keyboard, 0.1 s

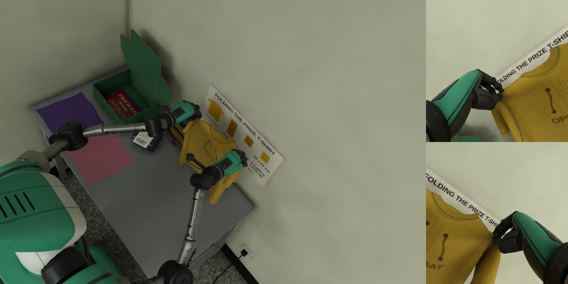R 314 1115 668, 51 74 43, 56 -67 48, 0, tips 15 46 121, 19 59 125, 5 57 125, -12 53 122, -27 54 109. L 148 1115 853, 50 74 44, -56 67 -49, 0, tips 18 -47 122, 27 -56 125, 4 -54 125, -12 -50 122, -27 -52 109. Base. Camera 1534, 16 82 54, 98 -19 0

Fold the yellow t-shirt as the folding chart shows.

-
